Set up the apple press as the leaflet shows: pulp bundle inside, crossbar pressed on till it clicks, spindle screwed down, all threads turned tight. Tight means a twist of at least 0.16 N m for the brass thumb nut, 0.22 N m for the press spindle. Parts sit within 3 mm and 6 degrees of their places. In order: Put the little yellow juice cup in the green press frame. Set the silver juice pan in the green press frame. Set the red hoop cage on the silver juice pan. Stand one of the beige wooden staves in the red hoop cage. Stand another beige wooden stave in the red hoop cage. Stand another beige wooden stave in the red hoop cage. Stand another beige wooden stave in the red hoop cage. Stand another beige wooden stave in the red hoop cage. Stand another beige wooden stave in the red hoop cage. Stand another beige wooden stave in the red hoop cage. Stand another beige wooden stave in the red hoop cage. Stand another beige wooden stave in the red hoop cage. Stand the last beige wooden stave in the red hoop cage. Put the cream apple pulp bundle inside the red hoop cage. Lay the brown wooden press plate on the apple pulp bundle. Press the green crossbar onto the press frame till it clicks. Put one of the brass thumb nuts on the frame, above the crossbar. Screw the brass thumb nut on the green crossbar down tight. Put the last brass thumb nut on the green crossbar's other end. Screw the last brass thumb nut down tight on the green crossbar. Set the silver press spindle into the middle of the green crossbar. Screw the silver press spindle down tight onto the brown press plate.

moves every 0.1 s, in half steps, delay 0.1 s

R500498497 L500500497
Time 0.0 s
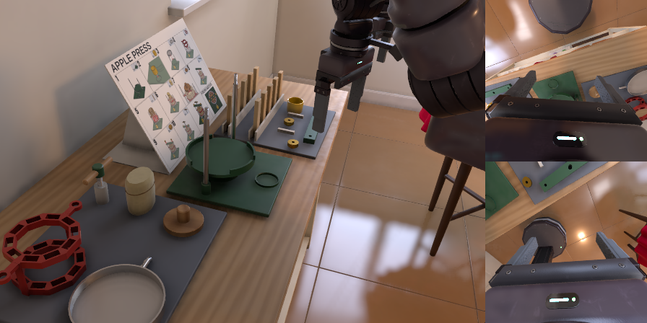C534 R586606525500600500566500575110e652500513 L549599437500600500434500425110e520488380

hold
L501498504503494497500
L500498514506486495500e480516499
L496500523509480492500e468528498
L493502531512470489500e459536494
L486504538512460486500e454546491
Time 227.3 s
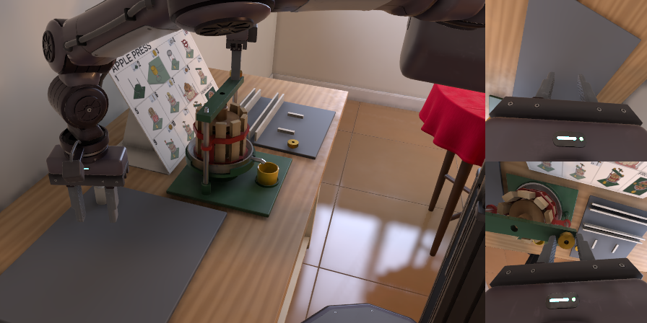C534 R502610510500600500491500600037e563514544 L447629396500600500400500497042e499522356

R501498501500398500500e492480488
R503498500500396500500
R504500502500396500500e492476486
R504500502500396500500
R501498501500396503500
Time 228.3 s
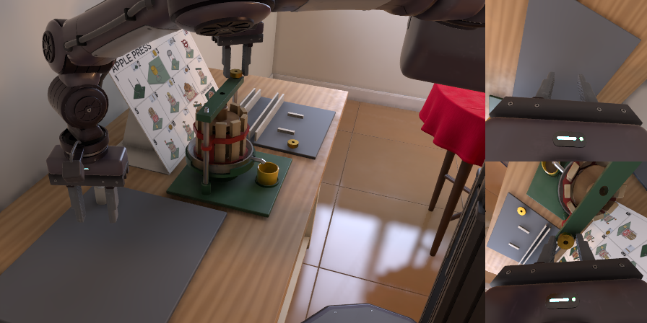C534 R502610510500600499413500451037e562504540 L447630396500600500400500497042e499522356

R501498501501396501500e496500496
R504498502500398500500
R504498502500398500500e497506500
R503498500499396501500
R504500502499396501500e497506500
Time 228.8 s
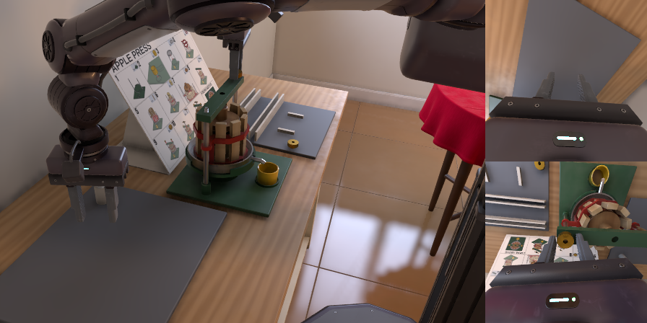C534 R502610510500600500494500400037e561504540 L447629396500600500400500497042e499522356

R503498500501396501500e496506498
R503500500501396501500e494506497
R503498500500396500500
R504498502500414500500e496506498
R503498500500454500500
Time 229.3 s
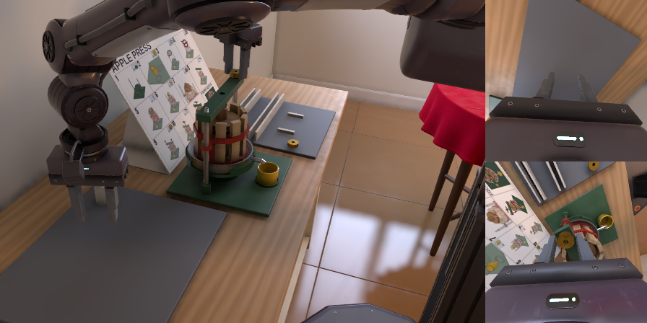C534 R502610510500600500580500440037e561503539 L447629396500600500400500497042e499522356

hold
hold
R504498502499500501483
hold
hold
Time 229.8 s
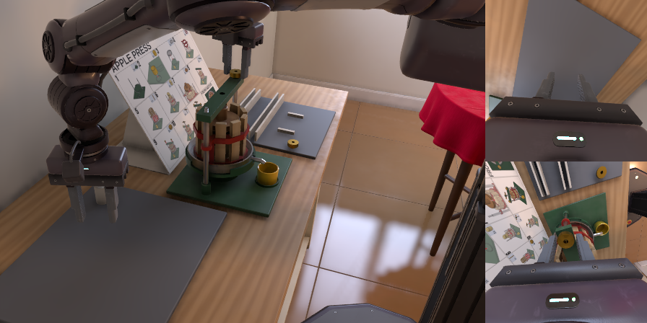C534 R502610510500600499587500451037e562504540 L447629396500600500400500497042e499522357

R501500501
R503500500
hold
R503500500500516500500
R503500500500556500500
R503500500500588500500
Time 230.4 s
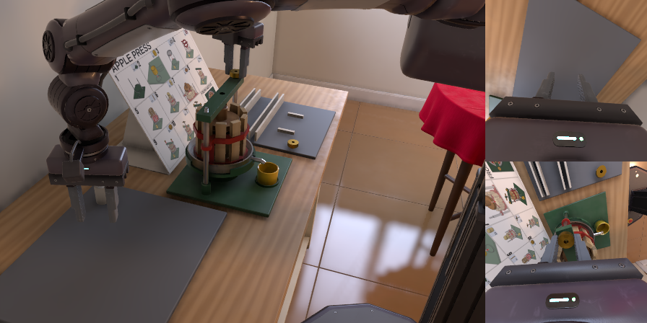C534 R502610510499600499584500446028e562505540 L447629396500600500400500497042e499522357

R503500500500598500500
R503500500499600499500
R503500500499600499500
R503500500499600499500
R504500499499600499500
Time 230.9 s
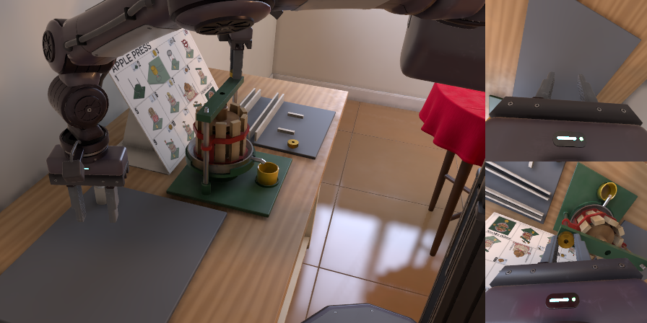C534 R502610511499600500509500400028e563512543 L447629396500600500400500497042e499522356

R504500499497600500500e497516500
R504500499497598500500e496498496
R504500499497598500500
R503500497497600500500e496500496
R503500497497600500500
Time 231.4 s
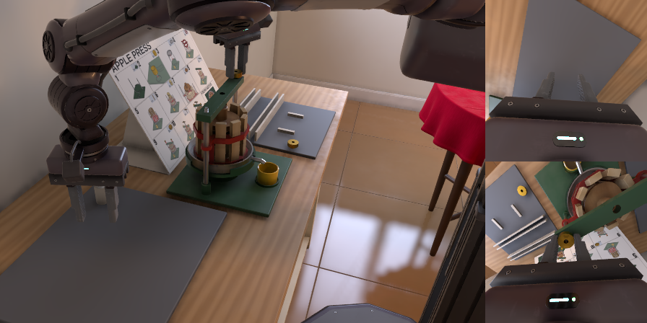C534 R502610511500600500424500435028e563515544 L447629396500600500400500497042e499522356

R503500497500598500500e494506497
R503500497500600500500e496498496
R503500497499600501500
R501500499497600500500e497502497
R501500499497600500500
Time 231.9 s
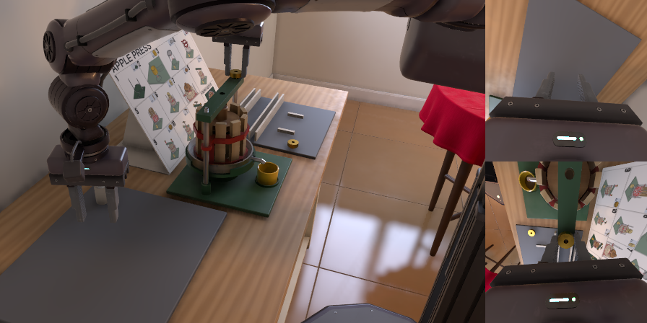C534 R502610511500600500403500525028e563515544 L447630396500600499400500497042e499522356

R501500499500600500500e493502496
R501500499500600500500e492502494
R501500499499592501500e496502496
R501500499499572501500e496500496
R504500499500550500500
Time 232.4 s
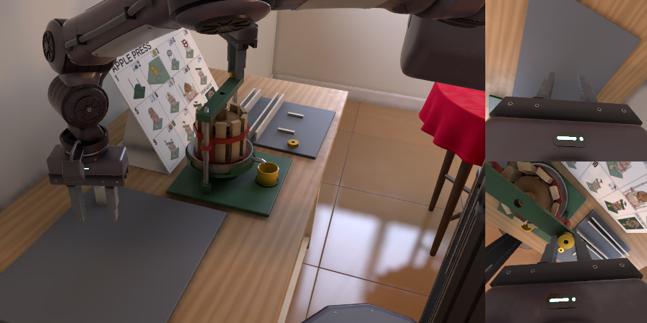C534 R502610510499600500462500592030e563514544 L447630396500600500400500497042e499522357

R506500500500534500500
R506500500499522499500
R504500499499512499500e493498493
R504500499500508500500
hold
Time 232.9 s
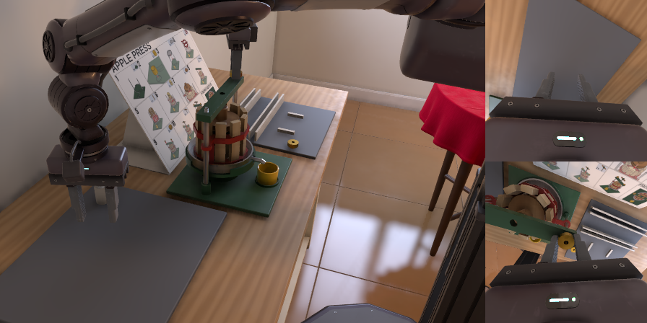C534 R502610511500600500490500600028e563514544 L447629396500600500400500497042e499522356

hold
hold
R503498500500500500500
hold
hold
hold
R503498500500500500514
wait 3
R504498502
